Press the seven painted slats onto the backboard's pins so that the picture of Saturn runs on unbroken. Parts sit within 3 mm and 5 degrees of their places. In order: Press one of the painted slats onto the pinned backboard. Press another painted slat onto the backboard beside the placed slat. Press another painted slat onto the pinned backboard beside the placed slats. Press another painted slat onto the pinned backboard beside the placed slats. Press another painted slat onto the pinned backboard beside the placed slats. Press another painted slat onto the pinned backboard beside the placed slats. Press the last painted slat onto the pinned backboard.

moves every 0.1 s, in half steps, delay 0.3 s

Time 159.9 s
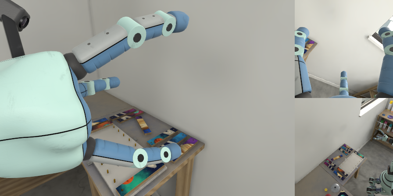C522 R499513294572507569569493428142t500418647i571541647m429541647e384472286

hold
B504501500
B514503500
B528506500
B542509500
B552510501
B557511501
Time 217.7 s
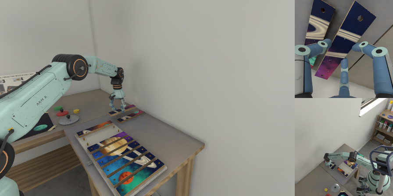C522 R449604472501600499433501575043t500464647i520515645m477515645e422518393

R477496388
R476498390
R478500391i497493498
R478500391498502499500
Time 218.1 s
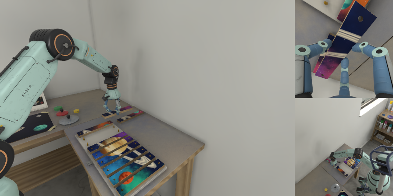C522 R445601449501600499433501575042t500464647i519516645m478515645e418497378

R478500391
R478500391
R479508403
R482520418
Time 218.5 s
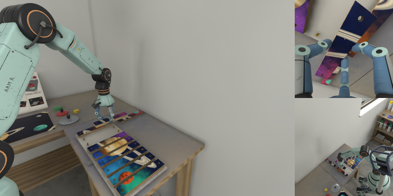C522 R440601425502600500434501575042t500464647i519515645m478515645e413484362

R489526446
R495524473
R499516493499500502500i497492498m503494498
R498508499
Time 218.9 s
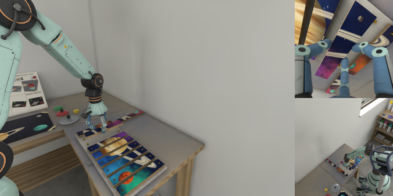C522 R436604407502600499434502575042t500464647i519515645m478515645e411479353

R500502500
hold
hold
R500502500
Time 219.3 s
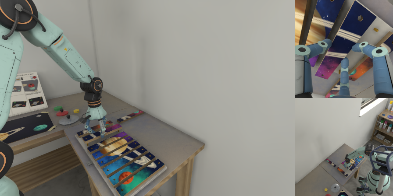C522 R436607406501600499434501575042t500464647i520515645m478515645e411480354

R500508500500502500500
R500510500
R500512500i496494498m504495498
R500510500
R500510500
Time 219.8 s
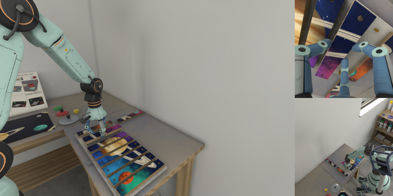C522 R436608406501600499435501576042t500464647i520515645m478515645e412480355

R500512500
R500512500
R500510500
R500510500
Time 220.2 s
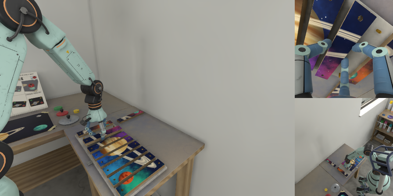C522 R436610406501600499435501576042t500464647i520515645m479516645e412481357

R500512500
R500512500501500498500
R501510498
hold
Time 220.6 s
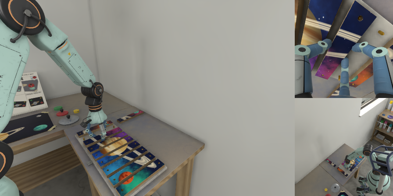C522 R436613406501600499435501576042t500464647i520515645m479516645e413482358

hold
R500506500t500507498i496494498m503495499
R497504501t500503499i499498499m501498499
Rt500499500i501500500m499500500
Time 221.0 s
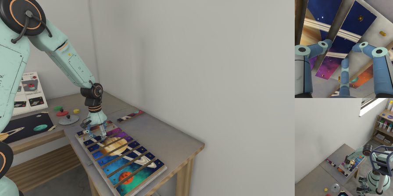C522 R436613406502600499435502576042t500465646i519516645m479516645e413482359

R497500501t500497500i503502500m497502500
R496494503t500495500i505503500m495503500
R496484503t500490500i515506501m488506501
R498466504t500490500m488504502
R505452512t500491500i511503502m490503502
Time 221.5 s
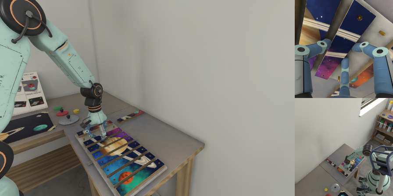C522 R436613407502600499435502576047t500462647i522517645m477517645e413482359

R522454542t500499500
R538464577499498502500t500504500m497500500
R548480597t500505500i501500500
R548494602500498500500t500504500
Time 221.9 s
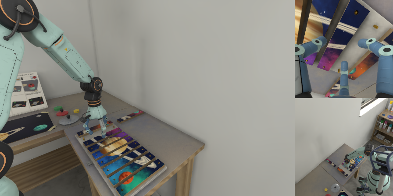C522 R437604411502600499435501576071t500452647i535522647m465522647e411480356

R548500602
R549502600501498498500
R550502602
R550502602501498498500
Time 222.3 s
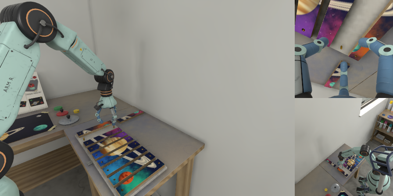C522 R447601432501600498434502575069t500457647i536522647m463521646e418489369

R549504600503498499500
R548508597503498499500
R541520580
R530534561503498499500
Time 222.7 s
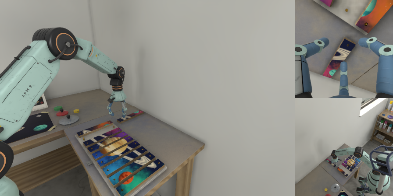C522 R458602454501600498433502574069t500457647i536522647m463521646e425505383

R518534536
R506526514
R501514503
R500506500500500500500
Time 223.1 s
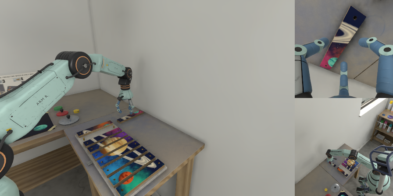C522 R465607468501600498432502573069t500458647i536522647m463521646e429522393

hold
hold
R499514497
R498528495
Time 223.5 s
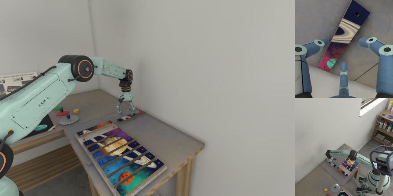C522 R465609468501600499432502573069t500458647i536522647m463521646e430523393

R500534496
R501528498
R500516500
hold
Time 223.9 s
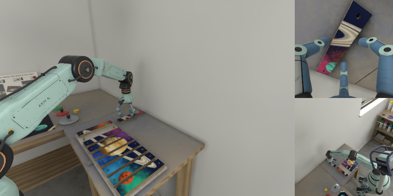C522 R465614468501600499432502573069t500458647i536522647m463521646e430524394

hold
Rt500505500i496497500m504498500
hold
Rt500505500i496497500m504498500
Rt500505500i496497500m504498500
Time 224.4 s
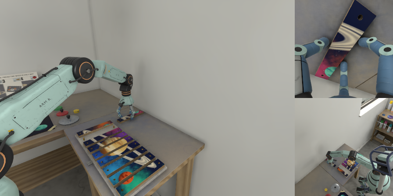C522 R465616468501600499432502573068t500458647i536521647m463521646e430525394

Rt500505500i496497500m504498500
Rt500505500i495497500m504498500
Rt500499500m504497500
Rt500499500i495497500m499500500
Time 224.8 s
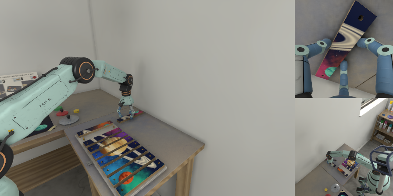C522 R465616467501600499432502573058t500464647i532519647m468519646e430525394

Ri495497500
Ri498499500
Rt500505499i496497499m505497499
Rt500509498i492495497m510494498
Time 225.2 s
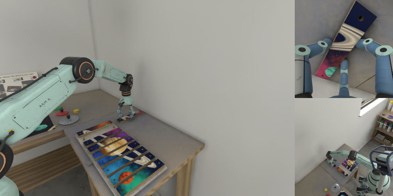C522 R465616467501600499432502573055t500463647i529517647m469518647e430525394

Rt500511497i489492496m513492496
Rm509493497
R500498500t500512497i493492497m506493498
R500486500t500511497i497492498m502493499
R499468497i498492498m502492499
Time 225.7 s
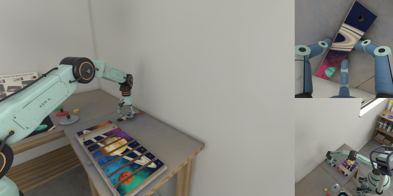C522 R465616467501600499432502573045t500465647i523516645m477516645e430525394

R492440489
R481424475
R461438448i499491498m502492498
R441466420500502500500
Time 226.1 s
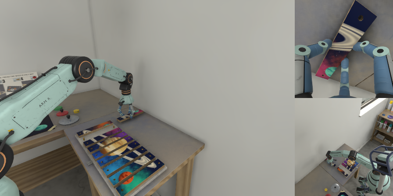C522 R465611467501600499432502573044t500465647i522516645m477516645e429521392

R430486406i499491499m501491498
R427496404500502500500
R428498405
R428498405499502502500i500491499m500492499
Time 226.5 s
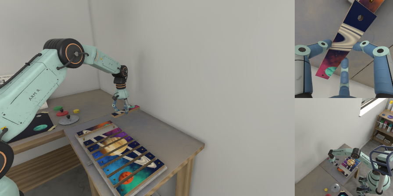C522 R455601454501600500432501574044t500464647i523515645m477516645e422500380

R429500403497504501500
R430504406
R440512422
R456522440499502502500
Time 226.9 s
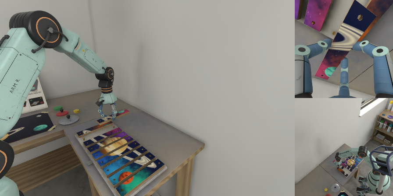C522 R440601433502600500433501575044t500464647i523514646m477515645e413486365

R473528464
R489524486
R497514496
hold
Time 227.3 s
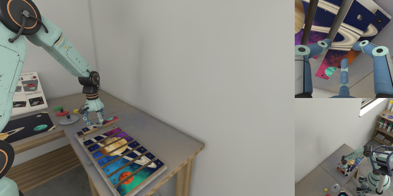C522 R428604417502600500435501576044t500464647i523514646m477515645e409481358

hold
R500500500
R500504500
R502510501500502500500
R502512501
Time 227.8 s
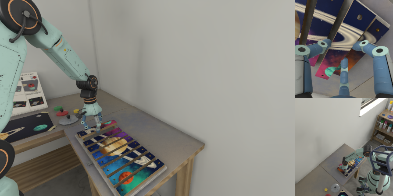C522 R427607416501600499435501576044t500464647i523514646m477515645e409482359

R500510500
R498510499
R500512500
R500512500
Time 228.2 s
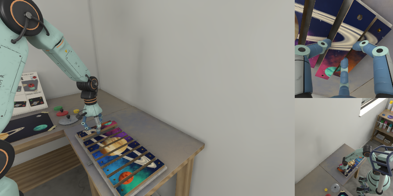C522 R428609416501600499436501576044t500464647i523514646m477515645e410483361

R500510500
R500510500
R500510500
R500512500
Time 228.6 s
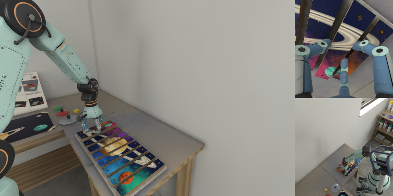C522 R428611416501600499435501576044t500464647i523514646m477515645e410483362

R500516500
R500516500
R501500503i494496498m506496498
R500500500
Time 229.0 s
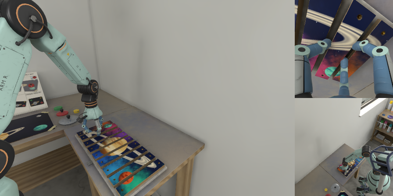C522 R428612416501600500435501576044t500464647i523513645m477514645e411484363

hold
hold
hold
hold
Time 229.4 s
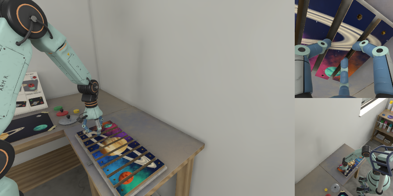C522 R428612416501600499435501576043t500464647i522514645m478515645e411484363

Rt500511497
Rt500505499i497497499m502497499
R499500502t500499500i501500500m499500500
Rt500497500i502501500m498501500
R500498500t500495500i504503500m496503500
R500490500t500494500i510506501m491505501
R500482500i512507501m488506501
R500466500t500494500i513507502m487506502
R500454500t500498500i507504501m494502501
R500454500t500504500i501500501m499500501
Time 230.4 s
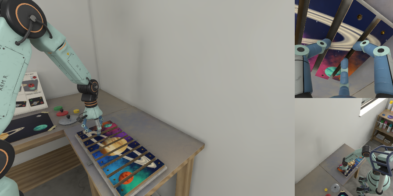C522 R428611416501600500435501576052t500460647i527516645m473517645e410483361

R500462500i498498500m502499500
R500478500
R500492500
hold
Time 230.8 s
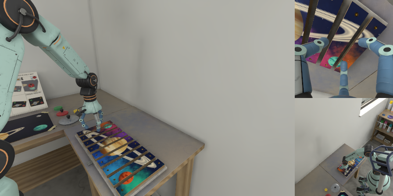C522 R428602416501600500435501576065t500459647i535521647m465520647e408480356

hold
R500486500505500498500t500494500i505503500m495503500
R499466497511500496500t500482500i515509500m485509500
R499434497521500493500t500477500i520512500m480511500
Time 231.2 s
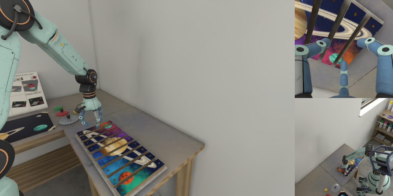C522 R428600416501600500435501576062t500461647i534519647m466520647e408479355

R499408497532500489500
R498390495537500487500
R498384495539500488500
R497398496535498488500m498501500
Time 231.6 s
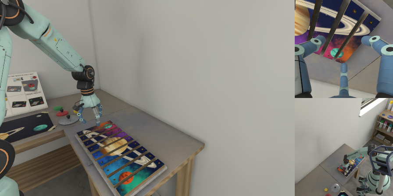C522 R428589417505599511435495576098t500442647i549528647m451528647e403474340

R499416497529498490500
R500442500521500494500
R500464500512500497500
R500484500505500498500
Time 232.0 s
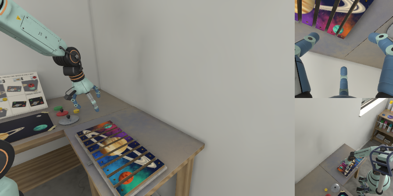C522 R428566416514591538434480572109t500437647i554531647m446531647e396470317

hold
hold
hold
hold
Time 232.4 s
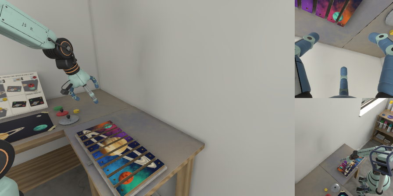C522 R428560416516588545433476570109t500437647i554531647m445531647e394470312

hold
hold
hold
hold
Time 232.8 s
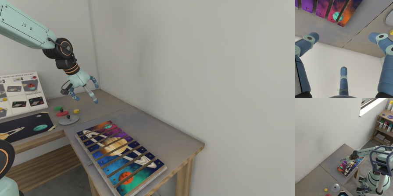C522 R428560416516588545433476570109t500437647i554531647m445531647e394470312

hold
hold
hold
hold
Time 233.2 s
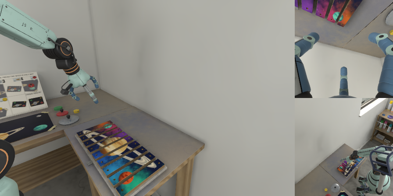C522 R428560416516588545433476570109t500437647i554531647m445531647e394470312

done
